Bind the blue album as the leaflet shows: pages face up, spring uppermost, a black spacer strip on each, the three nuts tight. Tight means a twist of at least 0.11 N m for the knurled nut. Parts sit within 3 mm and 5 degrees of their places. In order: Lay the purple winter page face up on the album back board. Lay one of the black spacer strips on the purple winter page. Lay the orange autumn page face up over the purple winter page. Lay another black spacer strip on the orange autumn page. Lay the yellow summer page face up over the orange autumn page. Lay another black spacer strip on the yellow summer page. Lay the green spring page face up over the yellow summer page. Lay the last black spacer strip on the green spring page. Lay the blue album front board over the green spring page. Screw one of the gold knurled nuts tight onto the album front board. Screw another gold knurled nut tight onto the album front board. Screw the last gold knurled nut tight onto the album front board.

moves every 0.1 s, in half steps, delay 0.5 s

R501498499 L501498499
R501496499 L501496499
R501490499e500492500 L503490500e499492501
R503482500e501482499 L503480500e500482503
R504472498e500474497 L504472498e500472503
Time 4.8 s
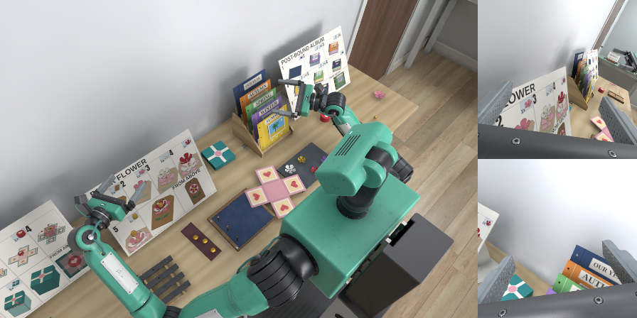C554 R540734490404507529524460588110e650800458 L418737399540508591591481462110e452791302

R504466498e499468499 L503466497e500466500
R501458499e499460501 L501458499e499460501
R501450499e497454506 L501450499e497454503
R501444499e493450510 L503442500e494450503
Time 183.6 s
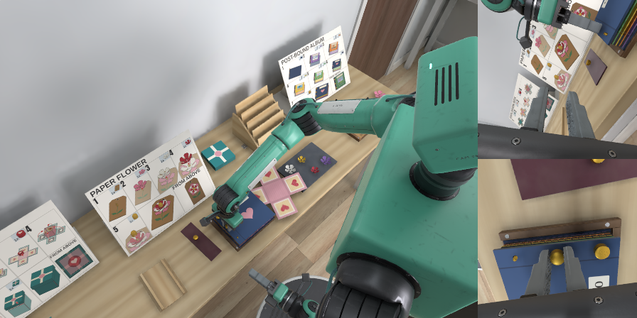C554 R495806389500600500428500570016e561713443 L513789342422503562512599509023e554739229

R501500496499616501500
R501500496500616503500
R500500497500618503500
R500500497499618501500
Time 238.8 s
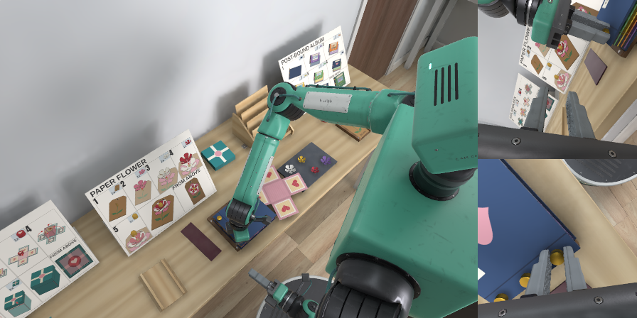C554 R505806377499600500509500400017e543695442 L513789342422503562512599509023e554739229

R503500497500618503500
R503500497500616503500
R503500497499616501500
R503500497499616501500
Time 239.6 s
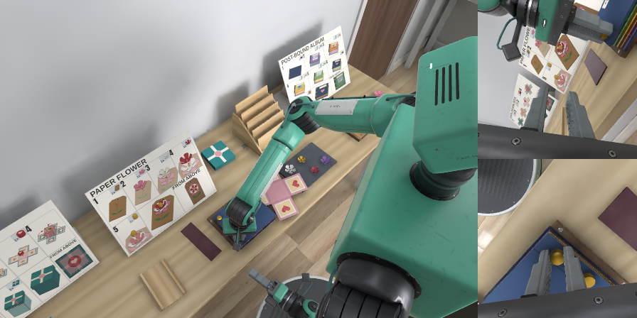C554 R505806377500600500400500502016e559712443 L513789342422503562512599509023e554739229

R501500496499616501500
R501500496499616501500e540544464
R501500496499616501500
R501500496500616503500
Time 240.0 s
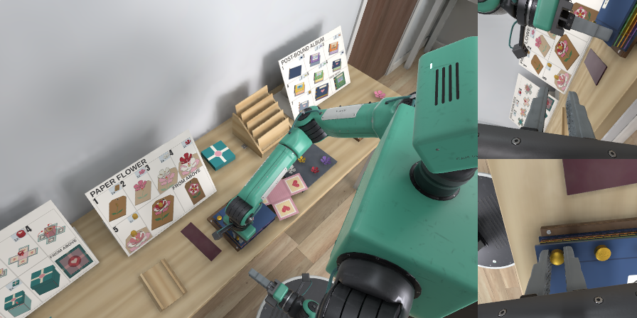C554 R505806378500600500427500568016e567720440 L513789342422503562512599509023e554739229

R501500496501616501500
R501500496499616501500
R501500496499616501500e520522470
R501500496499616501500e505508489
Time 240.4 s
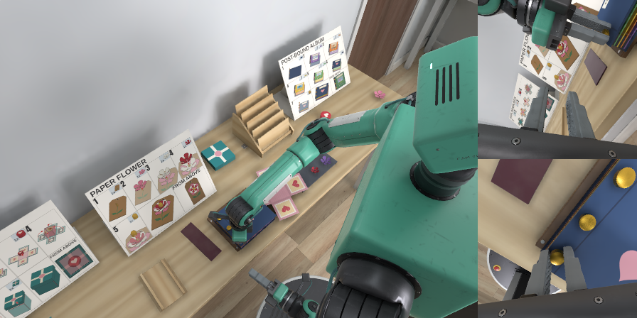C554 R505806378500600500512500599016e576728435 L513788342422503562512599509023e554739229

R501500496499608501510e494498503
R501500496499570501509e494496506
R501498499500520500500
R500498500500462500500
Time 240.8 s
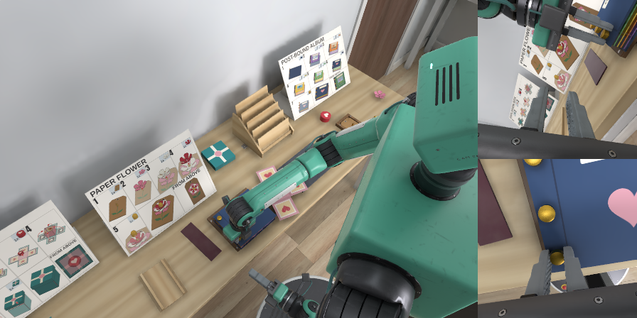C554 R505806378500600501576500565016e584736426 L513789342422503562512599509023e554739229

R500498500500418500500
R501498501500396500500
R503498503501392499500
R501498501499392499500
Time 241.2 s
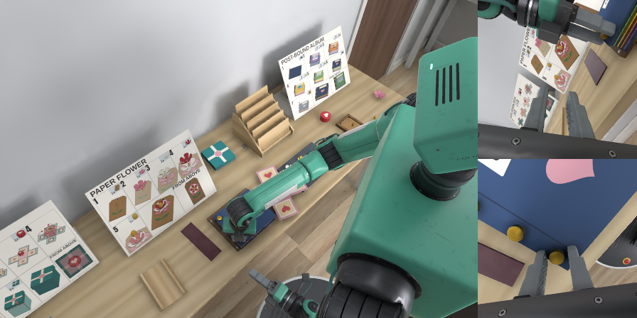C554 R505807377500600500599500490025e584737425 L513789342422503562512599509023e554739229

R501498499499392499500
R503498500500392500500
R503498500500394500500
R501498501500392497500
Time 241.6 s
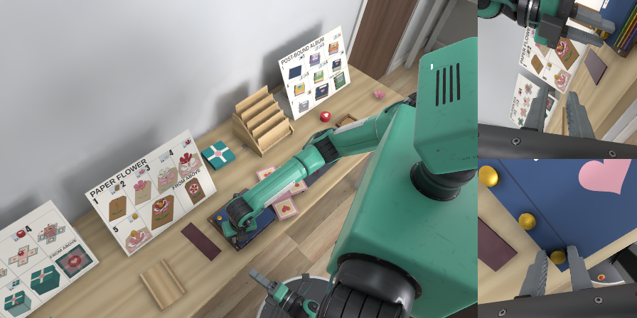C554 R505807377499600500593501536025e579733431 L513789342422503562512599509023e554739229

R500498500500394497500e458458521
R500498500500394500500
R503498500500392500500
R503498500499392499500
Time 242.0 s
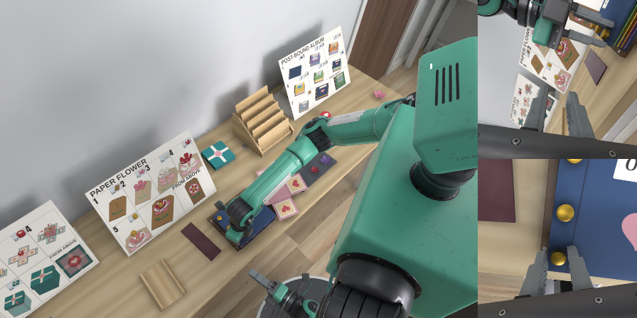C554 R505807377500600500550500587025e572725437 L513789342422503562512599509023e554739229

R501498499500392497500
R501498499500392497500
R501498499499394499500
R501498501500392500500
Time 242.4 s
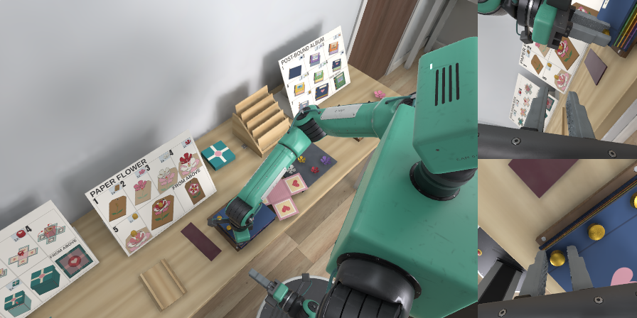C554 R505807377499600500466500594025e564717441 L513789342422503562512599509023e554739229

R501498501500392500500e459458500
R501498499501392499500
R500498500500392497500
R503498500500392497500
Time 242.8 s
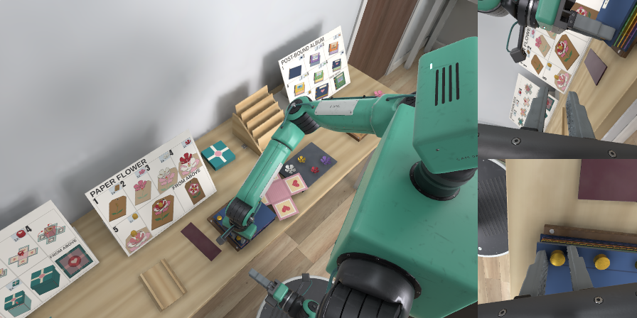C554 R505807377500600500409500542025e557709443 L513788342422503562512599509023e554739229

R501496501499392499500
R503498500500392500500
R500498500501394499500
R501498499501392499500e483484492
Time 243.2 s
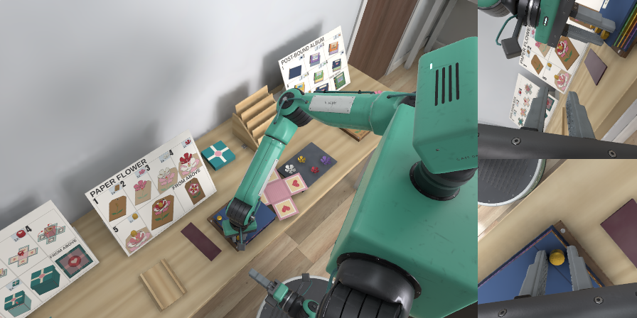C554 R505807377499600500406499467025e549701443 L513788342422503562512599509023e554739229

R500498500500394497500e499498499
R503500500500394497500e500500500
R503498500500398500500
R503498500500434500500
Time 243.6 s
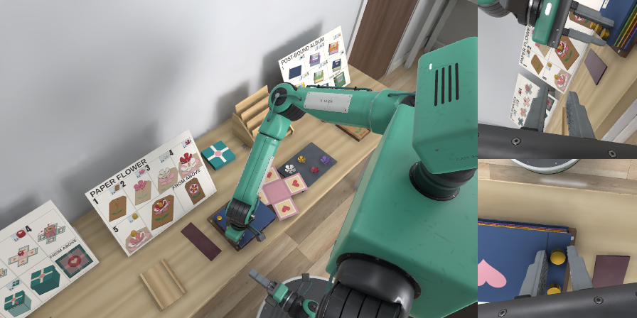C554 R505807377499600500456499410025e542694442 L513789342422503562512599509023e554739229

hold
R503498500500496500500
hold
R503498500500500500475
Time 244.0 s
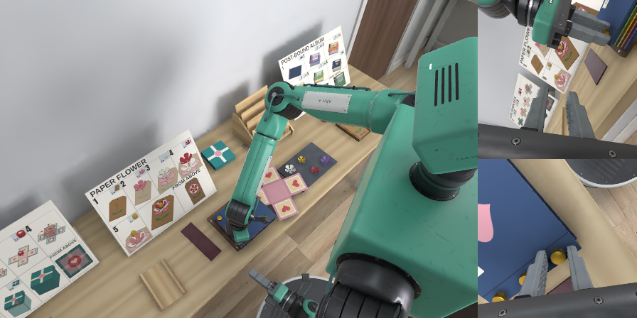C554 R505807377500600500531500405025e540691441 L513788342422503562512599509023e554739229

hold
R503498497500508500500
R503498497500546500500
R503498497500588500500
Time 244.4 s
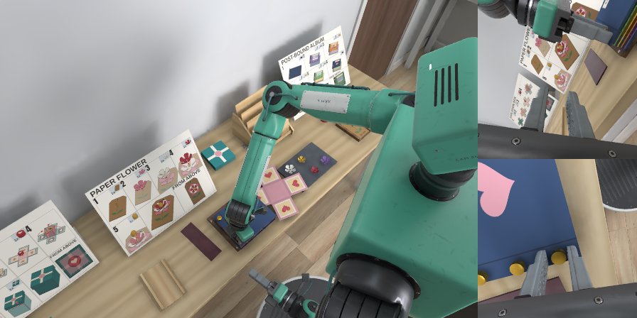C554 R505807377500600500558500418025e538689440 L513789342422503562512599509023e554739229

R503498497500612503500
R503500497500616503500
R501500499499616501500
R501500499499616501500
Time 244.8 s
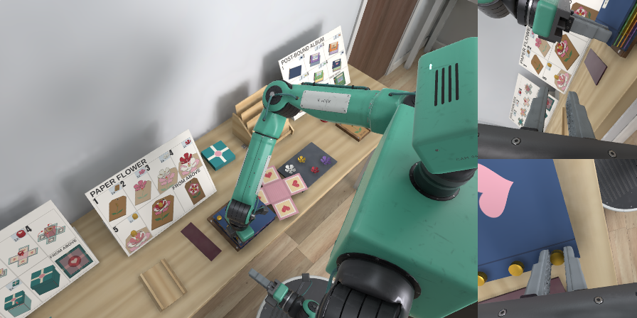C554 R505807377500600500556500417017e538689440 L513789342422503562512599509023e554739229

R501500499499616501500
R503500497500614503500
R503500497500616503500
R503500497500614503500
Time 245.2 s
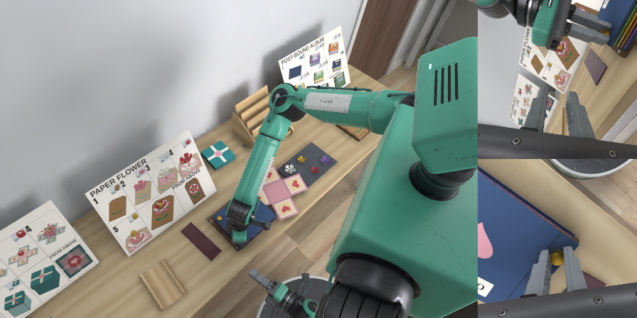C554 R505807377500600500488500401017e544696442 L513788342422503562512599509023e554739229

R503500497499616501500
R503500497497616503500
R503500497500614503500
R503500497500614503500
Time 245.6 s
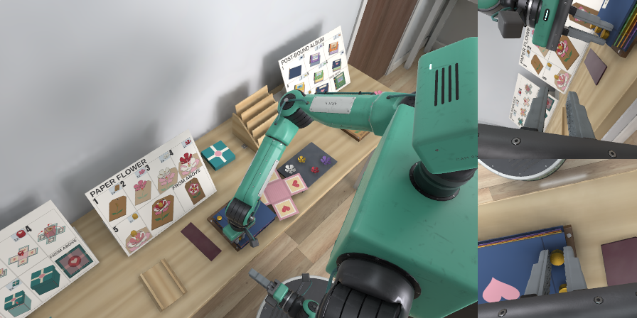C554 R505806377500600500418500442017e552705443 L513789342422503562512599509023e554739229

R503500497500614503500
R503498497500614503500
R503498497499614501500
R501498496499616501500
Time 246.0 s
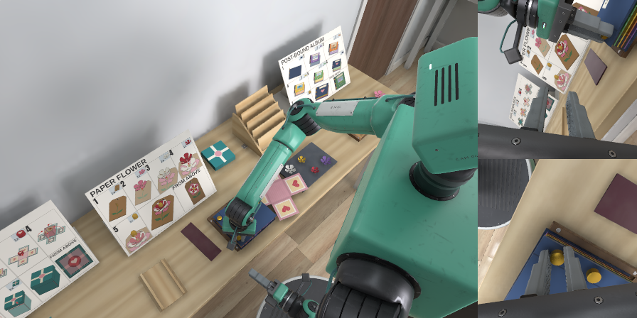C554 R505806377500600500402500522017e560713443 L513789342422503562512599509023e554739229

R500498497499616501500
R500498497500614503500
R500498497500616503500
R501498496500618500500
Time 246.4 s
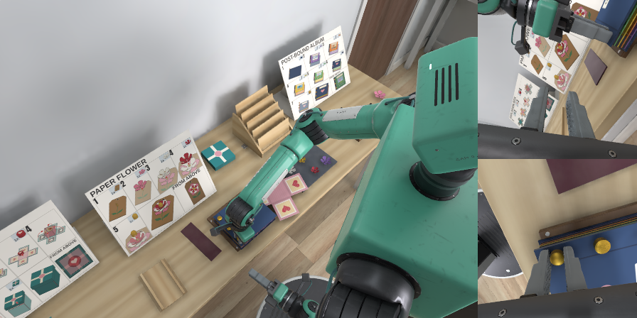C554 R505806377500600500450500586017e569722440 L513789342422503562512599509023e554739229

R501500496499616501500
R501500496500616503500e530530460
R501500496500616503500e514514480
R501500496500618500500e503506489
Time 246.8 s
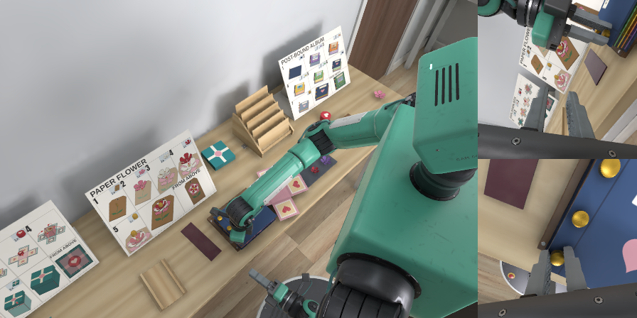C554 R505806377500600500519500598017e577730434 L513788342422503562512599509023e554739229

R500500497499618501500e503506489
R500498497499610501500
R501498499500570500500
hold
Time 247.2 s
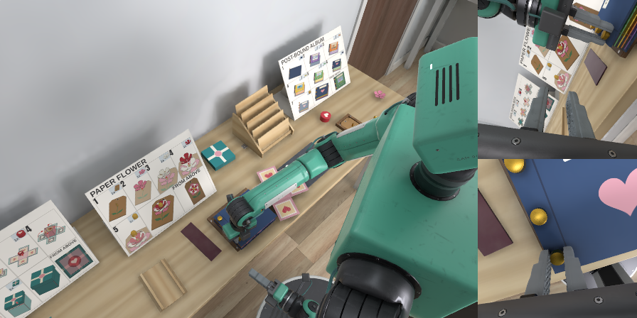C554 R505806377499600500590500543017e584737426 L513788342422503562512599509023e554739229

hold
hold
R501498499501518501500
R501498499500534503500
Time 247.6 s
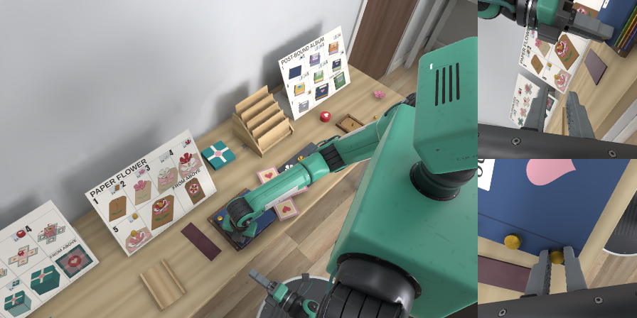C554 R505807377500600500593500463017e586739423 L513789342422503562512599509023e554739229

R501498499499528501500
R503498500500512500500
hold
hold
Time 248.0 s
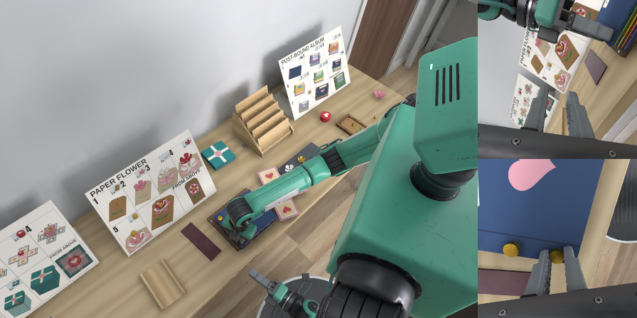C554 R505807377500600500588500452017e587740421 L513789342422503562512599509023e554739229

R503498500500500500510
hold
hold
hold
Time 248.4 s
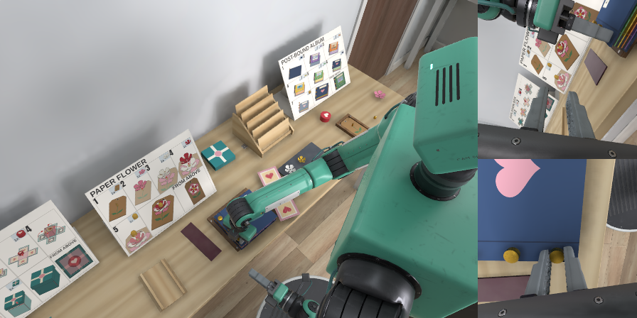C554 R505807377500600500579500439017e588741418 L513788342422503562512599509023e554739229

R500496500
R500482500
R503464503500500500513
R515452519500500503500
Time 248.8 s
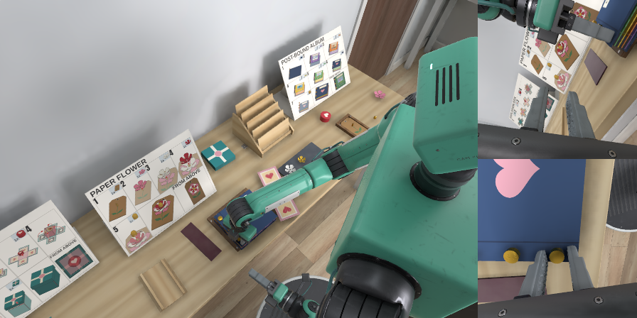C554 R505806377500600500579500438027e588741418 L513789342422503562512599509023e554739229

R524450539502500504500
R538456561503500506500e544482558
R546462577503500508500
R550464586505500510500
R552464585505500510500
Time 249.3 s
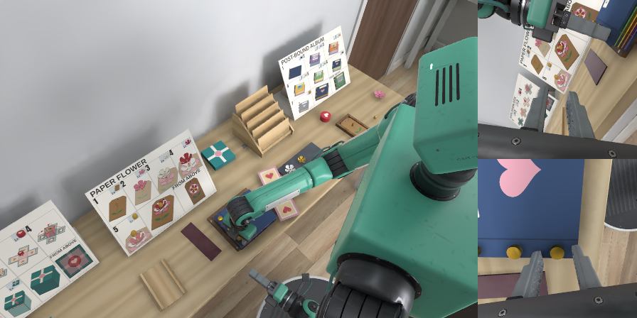C554 R505803377500600500579500438040e588741419 L513789342422503562512599509023e554739229

R550466584504500507500
R549466582504500507500
R546468579504500507500
R543470574504500507500
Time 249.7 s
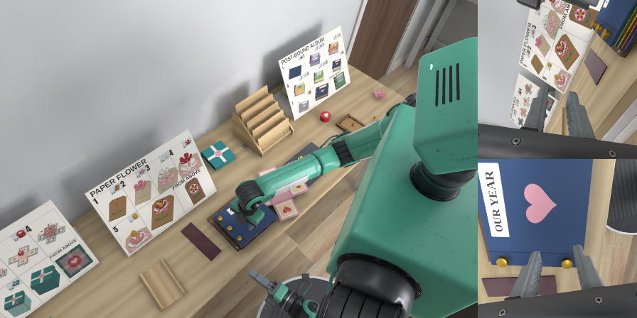C554 R512794389495600502578505438040e597737430 L513789342422503562512599509023e554739229

R534476557503500506500e549460541
R524482539503500506500
R512490519
hold
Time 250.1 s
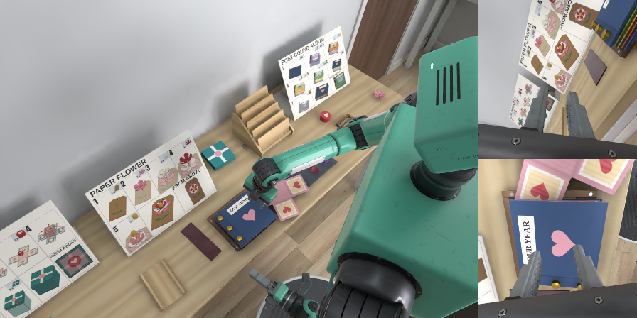C554 R522787407489599505578512438040e613730443 L514788342422503562512599509023e554739229

hold
hold
hold
hold
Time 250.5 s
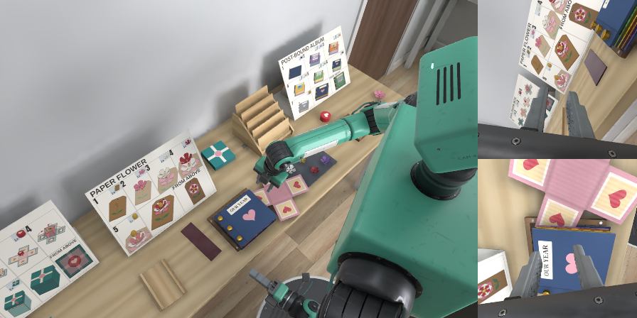C554 R528782420485599507577516439040e623722451 L514788342422503562511599509023e554739229

hold
R500498497
hold
hold
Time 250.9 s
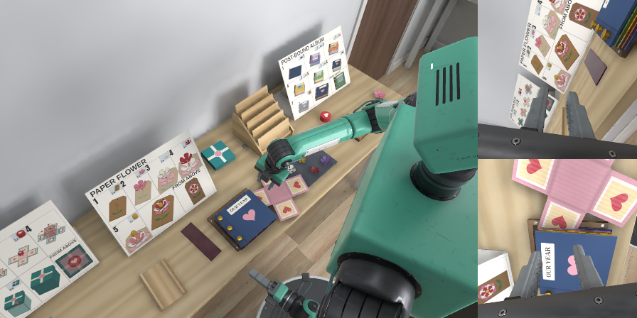C554 R529782421484598507577517439040e624722452 L514788342422503562512599509023e554739229

hold
hold
hold
hold
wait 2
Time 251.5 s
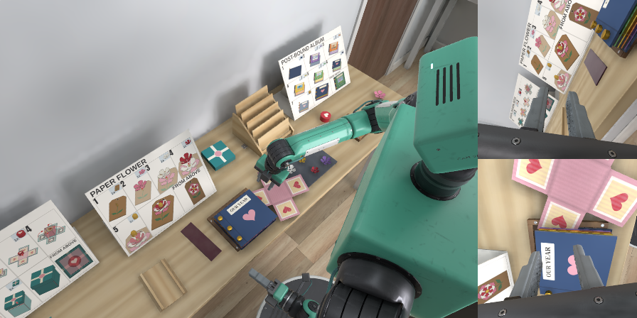C554 R529782421484598507577517439040e624722452 L514789342422503562512599509023e554739229

hold
hold
hold
hold
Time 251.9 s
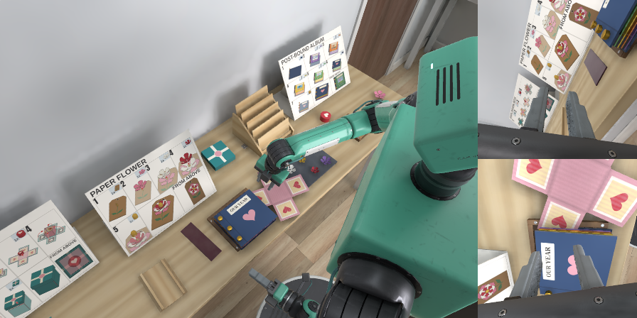C554 R529782421484598507577517439040e624722452 L514788342422503562512599509023e554739229

done
